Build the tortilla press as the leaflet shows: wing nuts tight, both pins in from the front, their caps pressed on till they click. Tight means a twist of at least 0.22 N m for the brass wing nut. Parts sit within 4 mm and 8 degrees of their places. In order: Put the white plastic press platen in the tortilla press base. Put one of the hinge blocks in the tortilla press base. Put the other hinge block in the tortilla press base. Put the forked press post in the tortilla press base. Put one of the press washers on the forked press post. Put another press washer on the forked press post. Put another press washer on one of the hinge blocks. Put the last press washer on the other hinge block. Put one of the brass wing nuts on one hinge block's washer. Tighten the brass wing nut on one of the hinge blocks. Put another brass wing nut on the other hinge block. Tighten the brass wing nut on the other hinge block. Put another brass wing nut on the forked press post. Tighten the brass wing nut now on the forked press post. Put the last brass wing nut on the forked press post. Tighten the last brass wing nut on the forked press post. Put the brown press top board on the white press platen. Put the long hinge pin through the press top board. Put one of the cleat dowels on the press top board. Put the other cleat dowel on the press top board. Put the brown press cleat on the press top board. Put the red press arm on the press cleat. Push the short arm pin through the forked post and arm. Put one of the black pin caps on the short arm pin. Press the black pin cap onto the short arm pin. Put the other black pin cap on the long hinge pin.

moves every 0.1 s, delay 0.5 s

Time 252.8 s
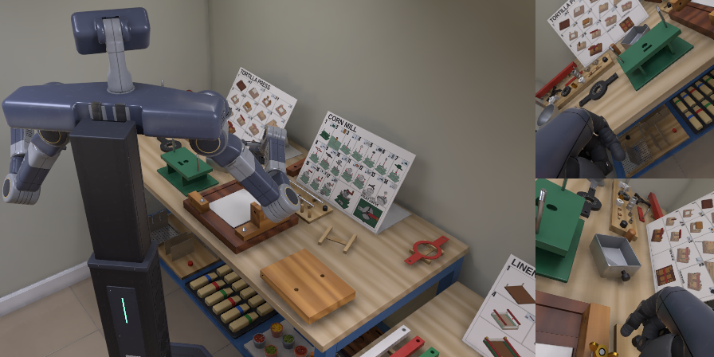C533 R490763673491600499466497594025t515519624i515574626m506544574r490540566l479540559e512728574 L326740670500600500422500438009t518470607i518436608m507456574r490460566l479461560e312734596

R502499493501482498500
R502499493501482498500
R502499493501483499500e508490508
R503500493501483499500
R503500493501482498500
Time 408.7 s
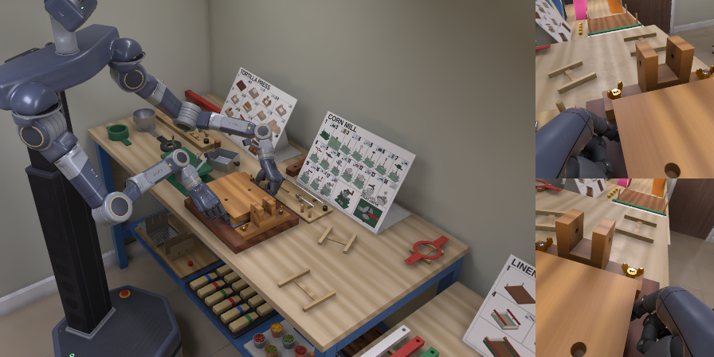C533 R462778625535592521553499415064t506491622i516597626m506543575r490540566l478539560e386735572 L497779653465588467432500573065t506510622i515402626m507457574r490460566l479461560e425728712

R505501503503502496500t520500501 L492502492502498498500t524500500
R504502503504501495500t519500501 L494503493502500498500i502501501
R502500502503499497500t518500501e501499497 L496503495501502499500
R501499501502498499500 L500502498500503500500t520499501i502502501
R501499500501497499500t518500501 L504501500500505501500t518499500i501502500
R500498500501497499500t517500500 L504500501500504501500t516499500i501501500
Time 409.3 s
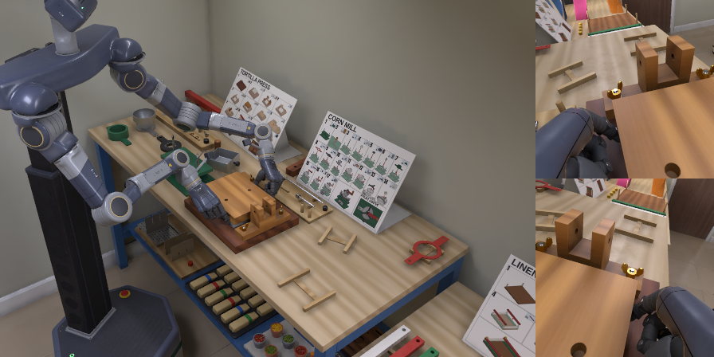C533 R462779625535591521553499415064t506491622i516596626m506543575r490540566l478539560e385735572 L497779653466588467431501573065t506510622i515403626m507457574r490460566l479461560e424729712

R499498500500498499500 L501499500500502500500t512498500i500499500
R499499500500498499500t510500500 L500498500t508499500
R499499499501498499500t509500500 L500498500501500500500i499498499
R499498499501498500500t506500500 L501498500t505500500i499499499
R498498499i500499500 L501498500t503500500i499498499
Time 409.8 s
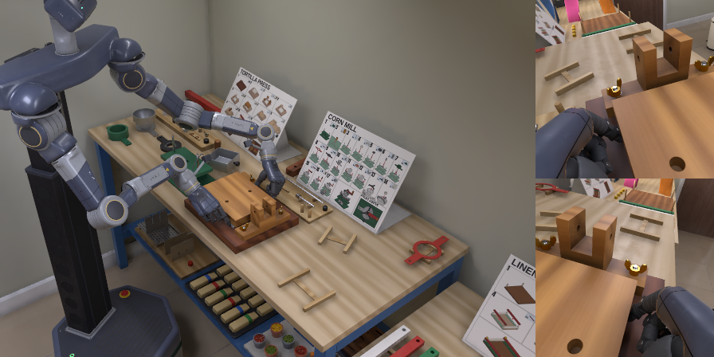C533 R462780625537589526557500418064t514491623i516595626m506543575r490540566l478539560e383736569 L499780654465589471438501578065t519510623i517404626m507457574r490460566l479461560e430725710

R498498499t503500500i499500500 L501498500t501500500
R498498499t503500500 L500498500t500499500i499499500
R498498499t503500500 L499498500t499499500
R498499499t503500500i499506499 Li499496499
Rt501500500i499509498 Lt499499500i500494499
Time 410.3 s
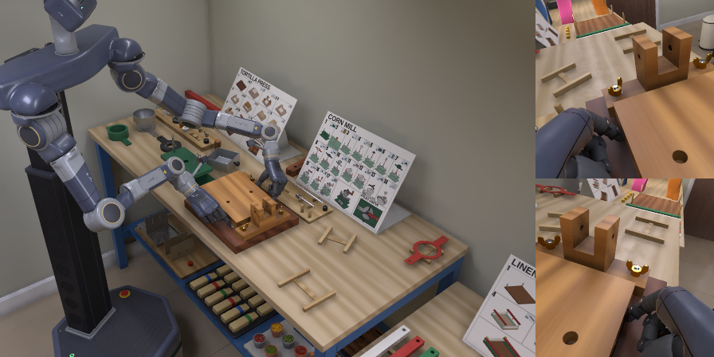C533 R461780624536589527561499421063t520492623i517595626m506543575r490540566l478539560e381737567 L501780655465589472439501579065t522509623i516402626m507457574r490460566l479461560e431724710

Ri499509498 L499499500500500500500t499500500
Rt500500499 Lt497501500
Rt499500499 Lt496503500
Rt500501500 Lt497503500
Rt501500501i500502499
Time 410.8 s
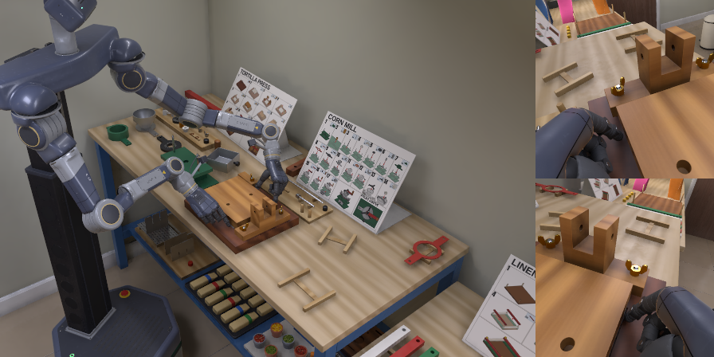C533 R461780624536589527561500421064t519492623i516599626m506543575r490540566l478539560e381737567 L501780655465589472439501579066t520509623i515398625m507457574r490460566l479461560e431724710

Rt498498501 Lt499501500
hold
Rt497496500
hold
hold
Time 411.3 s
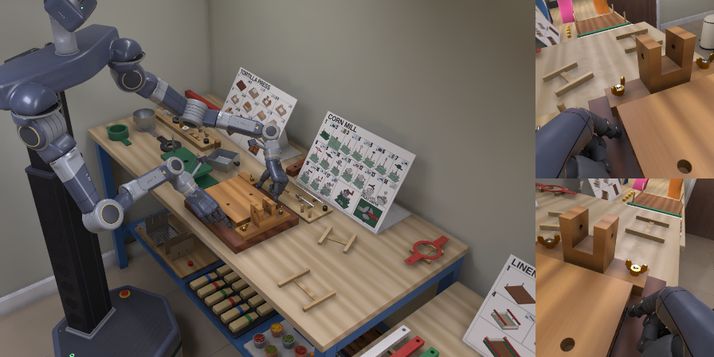C533 R461780624536589527561500421067t518492623i515603624m506543575r490540566l478539560e381737567 L501780655465589472439501579070t516512623i516396624m507457574r490460566l479461560e431724710

hold
R501499501 L497499498
R503499503 L495499496
R503499503 L494499496
R503499503t501501500 L494499496i500498499
R502500503i501505498 L494499497
R500500503t504501501i502506498 L495500499t502500500i501497499
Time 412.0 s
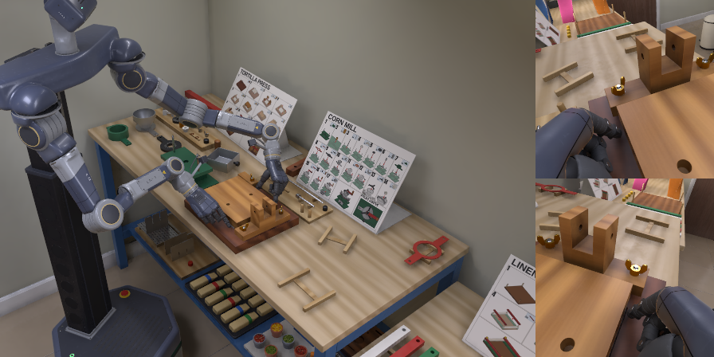C533 R461780624536589527561500421070t515487623i515601625m506543575r490540566l478539560e381737567 L501780655465589472439501579071t515512623i516396624m507457574r490460566l479461560e431724710

R499500503t506501501i503506498 L495500499t503500500i502497499
Ri503507498 L495500499t504501500i503497499
Rt507501501i504506498
Rt508501501i504506498 Lt505502500i504498500
R500499502t509501501
